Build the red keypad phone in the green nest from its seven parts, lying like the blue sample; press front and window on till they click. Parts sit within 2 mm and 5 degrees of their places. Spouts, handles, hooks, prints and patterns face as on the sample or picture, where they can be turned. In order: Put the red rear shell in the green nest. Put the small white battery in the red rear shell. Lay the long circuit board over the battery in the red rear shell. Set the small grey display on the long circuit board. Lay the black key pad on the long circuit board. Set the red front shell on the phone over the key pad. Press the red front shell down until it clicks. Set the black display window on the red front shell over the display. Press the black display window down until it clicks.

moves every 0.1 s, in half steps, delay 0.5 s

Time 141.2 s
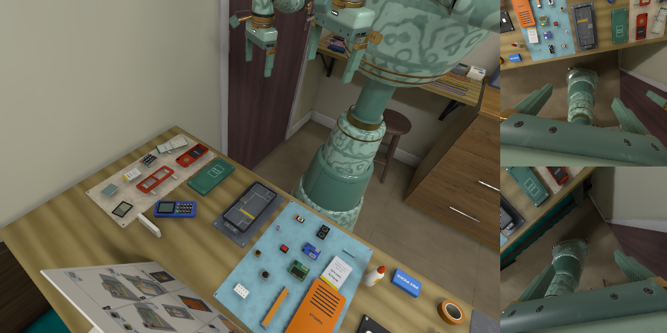C546 R517597459500600500451500587110e553557520 L551563393500600500450500587110e597514337

hold
B501499502
B502498509
R500500500 L500500500 B504497518
B507495528
B510492536
B512491545
B514490552
B516488559
B517487565
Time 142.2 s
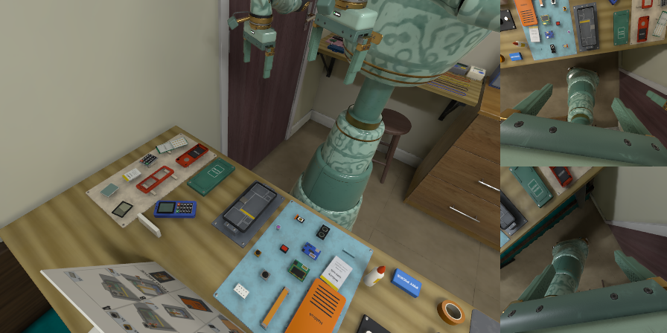C546 R515597456500600500448500585110e550557518 L552563391499600500447500585110e599514336

B519487570
B520486575
B521485579
B522485581
B523484582
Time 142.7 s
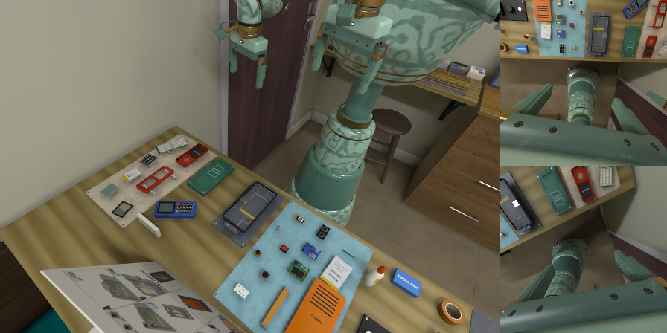C546 R507597436500600500433500574110e530557506 L555563380500600500432500573110e610514335

B522484582
B521485581
B521485578
B521485576
B519486572
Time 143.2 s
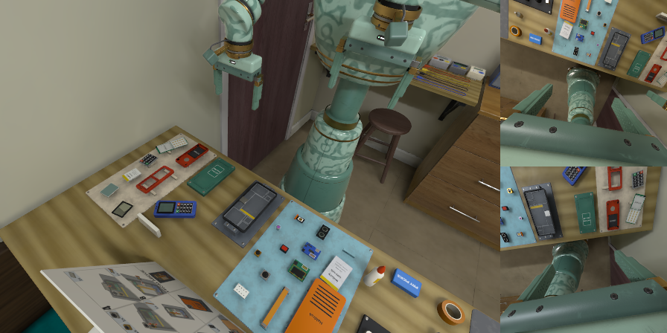C546 R501597405500600500414500551110e504557479 L564563365500600500414500550110e629514337

B518488566
B516488561
B514489554
B512491547
B511493539
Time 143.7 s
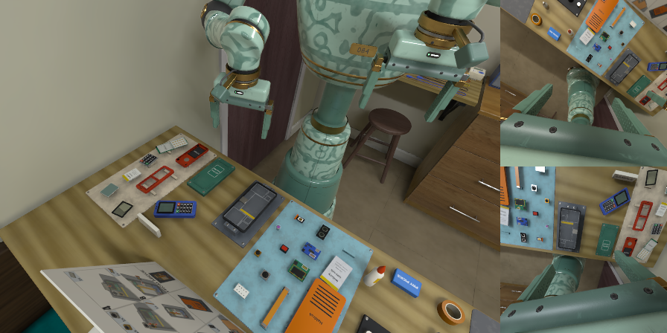C546 R505597372500600501403500524110e486557443 L577563352500600500403500523110e648514346

B508494531
B506495522
B503497512
hold
hold
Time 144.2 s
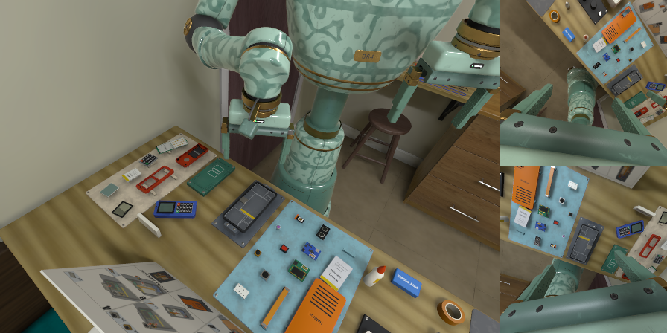C546 R514597351500600501400500503110e480557415 L588563346500600500400500502110e659514355

hold
hold
hold
hold
hold
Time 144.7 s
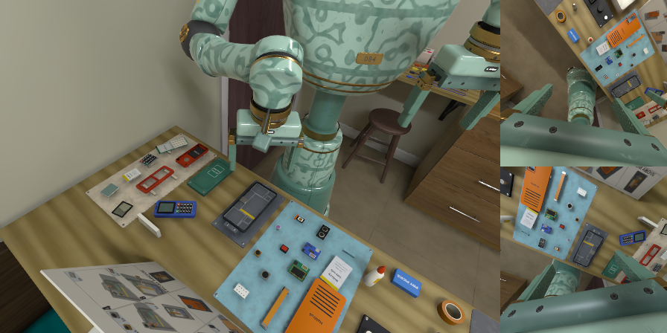C546 R517597346500600501400500498110e480557406 L591563345500600500400500496110e662514359

hold
R500504500e485496494 L500504500e501490496
R500516500e468494483 L500516500e503482490
R500530500e459500478 L500530500e504486486
R500540500e461510478 L500540502e502496488
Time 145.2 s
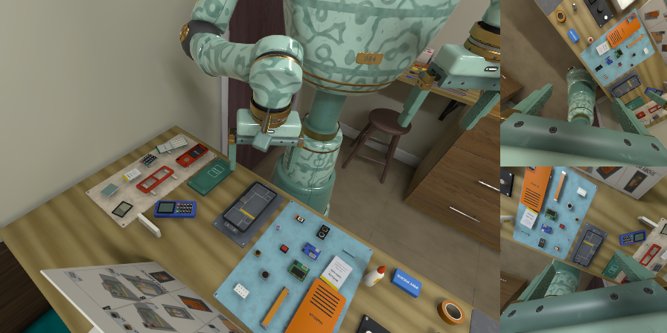C546 R517597346500600500400500498110e480557406 L591563345500600500400500496110e662514359

R502550500e466516481 L500550502e500508490
R502548500e474520484 L500550500e499516492
R500546500e480522485 L500546500e499520494
R500542502e482524487 L502540502e499520494
R500540500e484526487 L502540502e499522494
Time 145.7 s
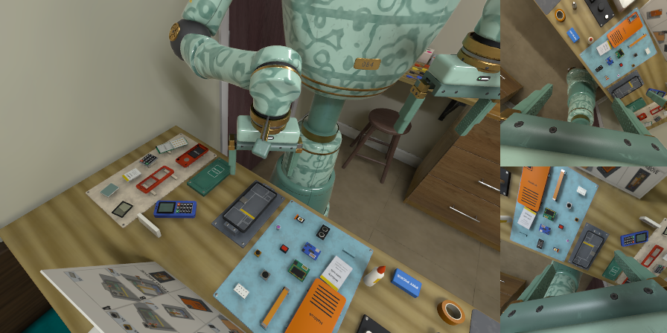C546 R517602346500600500400500498110e474557403 L591568345500600499400500496110e663511357

R502538500e486526488 L500540500e499524494
R500538500e486526488 L500538500e497524493
R500540500e488526488 L500540500e497524493
R500540500e488526488 L500542502e497524493
R502538502e488526488 L500538500e497522493
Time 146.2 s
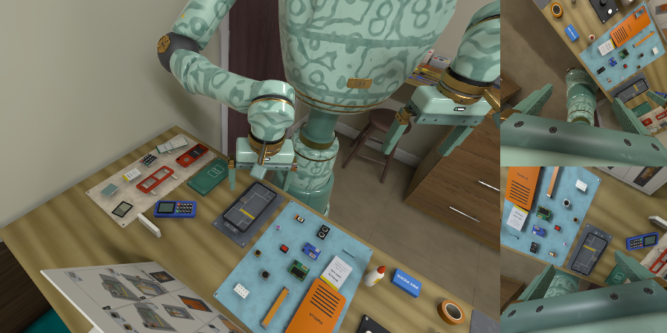C546 R517615346500600500400500498110e468563399 L591581345500600499400500496110e662516355

R502540502e486524486 L500538500e497520493
R500536500e484520483 L500536500e495514493
R500526500e485518481 L500526502e495508493
Re486504484 L500512502e497494495
Le496490497
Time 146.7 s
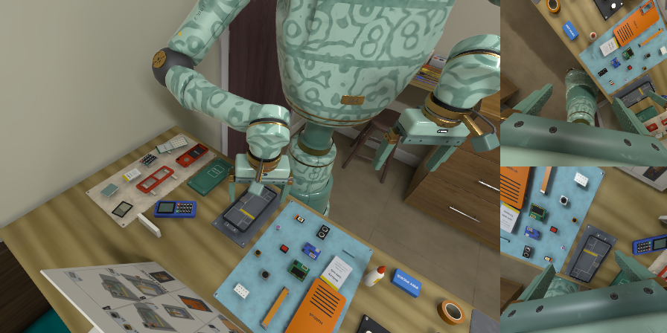C546 R517626346500600500400500498110e464570395 L591592345500600499400500497110e662522353

hold
R500502500 L502500502
hold
hold
R502500502
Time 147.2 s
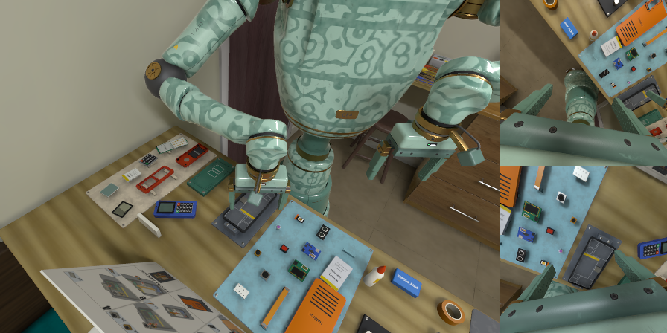C546 R517633346500600500400500498110e460575391 L591599345500600499400500496110e661525351

R508500503501500496500
R517502507499498492500e506512513
R525504508500500488500e513522522
R532504513498502484500e516530531
R534506515499502480500e518538541
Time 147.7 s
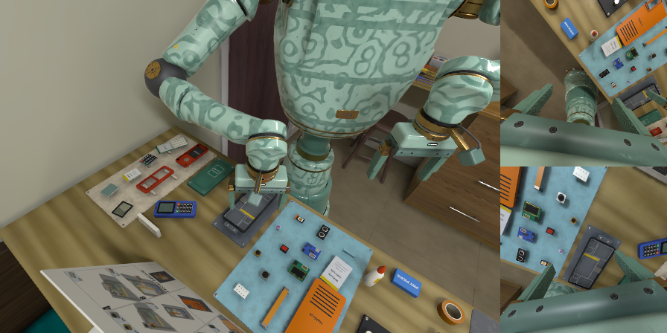C546 R517633346500600501400500498110e460574391 L591599345500600499400500497110e661524351

R534506517499504478500e524544552
R530506519497508477500e529544565
R517508523497512477500e529542577
R502514527497516477500e531540592
R483518532499522482500e533534602
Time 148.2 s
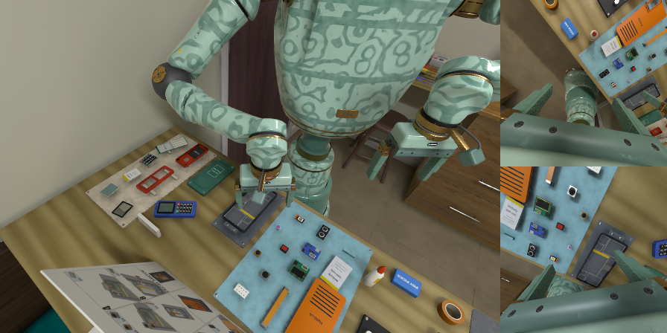C546 R523634348511599500401511498110e463578395 L591599345500600499400500497110e661524351

R464522539500526486500e536524611
R440530550499528492500e537512619
R422532563500532498500e536500623
R401534580505532505500e538486623
R389532594508532513500e539474619
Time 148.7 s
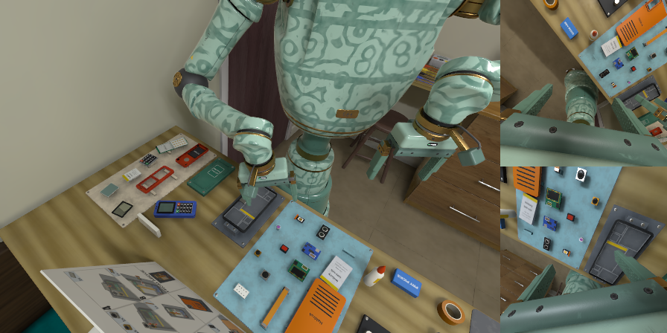C546 R527637354532595496406532508110e470590413 L591599345500600499400500497110e661524351

R383526608509530518500e536462613
R381518618511528522500e533456604
R385508622513524524500e533450592 L500500500
R395498618513518524500e529448577
R406490611515514522500e525452562
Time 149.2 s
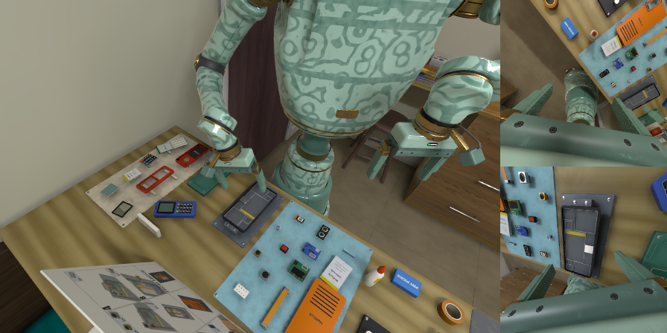C546 R507644370533594489413535535110e479591445 L591599345500600499400500497110e661524351

R423486594513512520500e521460548
R442484574509510518500e517466535
R462486551508506513500e511476524
R482492528e504488511
R493498509
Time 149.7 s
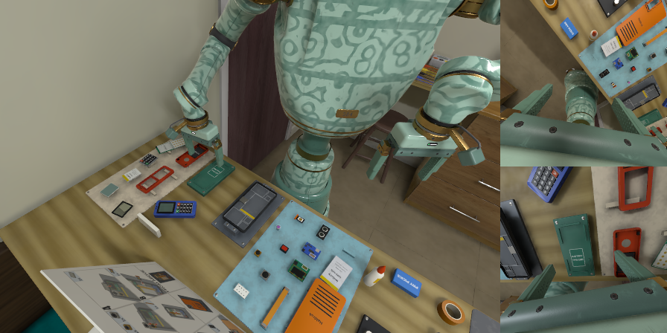C546 R476647402512599493418513556110e488579472 L591599345500600499400500497110e661524351

hold
hold
hold
hold
R500506498500500500460
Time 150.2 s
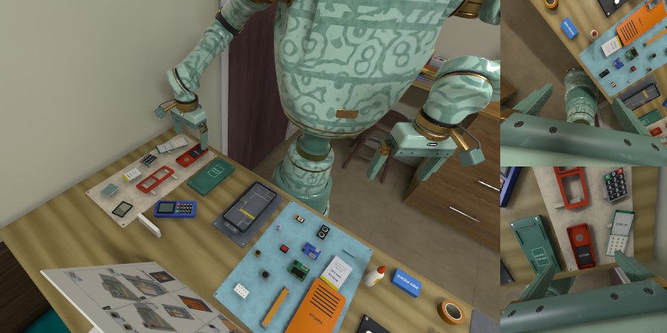C546 R465643417500600500421500561110e492570481 L591599345500600499400500497110e661524351

R500512498500500500460
R502516498500500500466
R502522498
R501542496
R501558494
R501548496
R500528498
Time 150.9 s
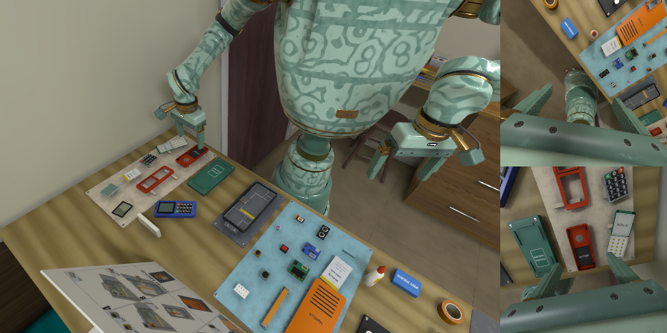C546 R465645416500600500421500561070e492571481 L591599345500600499400500497110e661524351

R500518500
R500514500
R500510500
R500506500
hold
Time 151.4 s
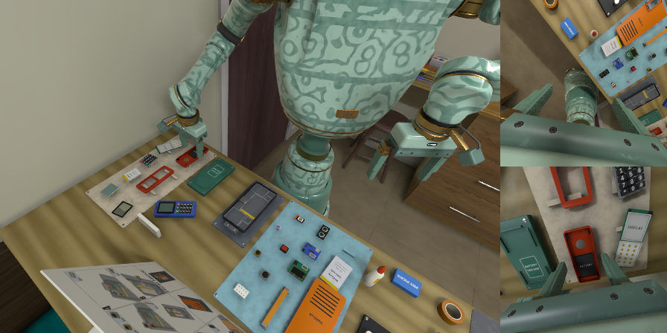C546 R465656415500600500421500561064e493576477 L591599345500600499400500497110e661524351

hold
hold
R500500500500500500485
hold
hold
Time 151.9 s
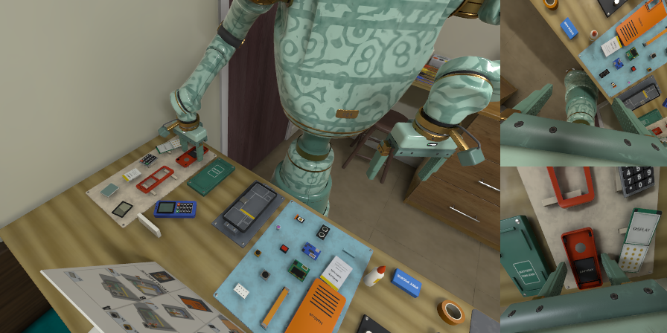C546 R465660415500600500421500561064e494578476 L591599345500600499400500497110e661524351

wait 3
R500490500
R502478500
R505464495e501492506
R512458488
R529466468
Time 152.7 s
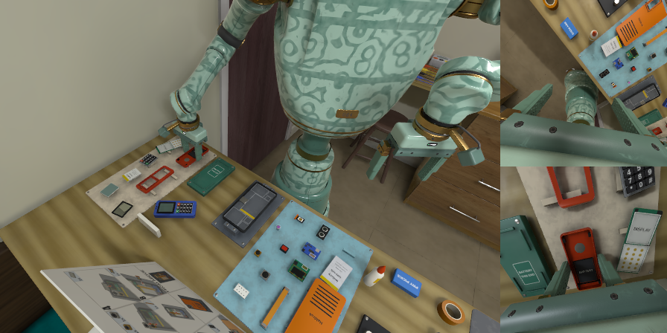C546 R465660415500600500421500561051e494578476 L591599345500600499400500497110e661524351

R546482448
R554492435
R557498434
R551504443
R544510452
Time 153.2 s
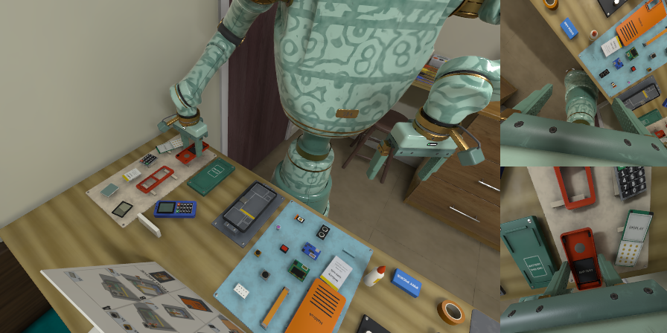C546 R466653414500600500421500561051e494576477 L591599345500600499400500497110e661524351

R529518468
R515524484
R507520495
R502514500
R500506500
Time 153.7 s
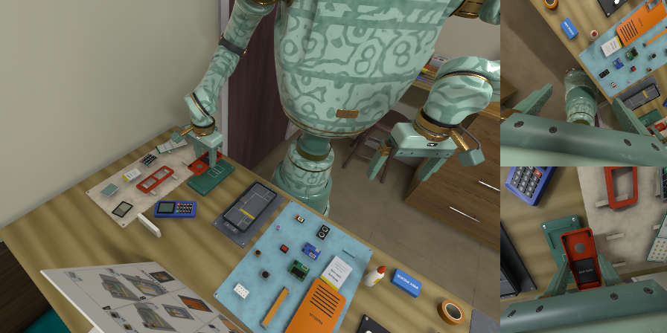C546 R480651398500600500421500561051e496585468 L591599345500600499400500497110e661524351

R500502500
hold
hold
hold
hold
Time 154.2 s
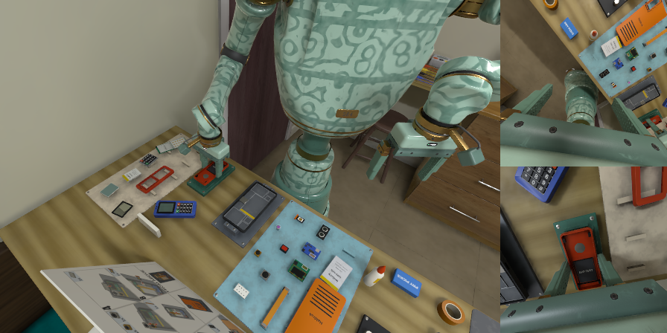C546 R484656394500600500421500561051e498589464 L591599345500600499400500497110e661524351

R500500500
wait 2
R500502502502500500500
R500506502502500502500
R500510502
R500510500
R500510500
R500508500
R500506500
